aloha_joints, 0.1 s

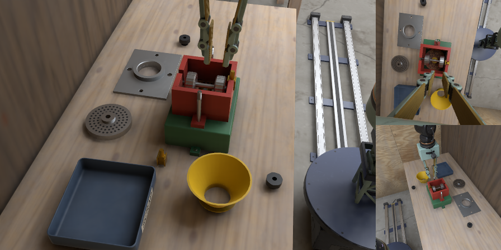R joints -28 27 116 1 36 -62, 611 317 1067, 2 2 -100, -100 0 -2, 28. Torso joints 164. Camera 543 1009 1555, 13 -69 -72, -98 -19 1
[-0.496, 0.467, 2.023, 0.012, 0.627, -1.081, 0.16, 0.164]

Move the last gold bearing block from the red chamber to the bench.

[-0.472, 0.454, 2.103, 0.003, 0.587, -1.098, 0.16, 0.164]
